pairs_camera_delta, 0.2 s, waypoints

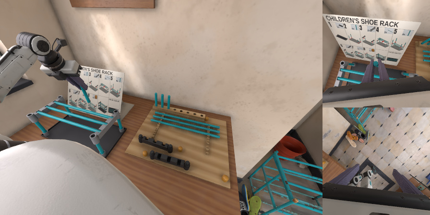R 470 351 60, 0 76 64, 26 62 -74, 128. L -398 -104 642, 2 38 93, 100 2 -3, 15. Base. Head 40 40. Camera 574, 0 -77 -64

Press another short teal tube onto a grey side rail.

R: position x=+0 y=+0 z=+0 | L: position x=-53 y=-12 z=+2 rotation rx=+0.0 ry=-1.7 rz=-1.1 grip=-15 | head pan=-0.1 tilt=+0.0
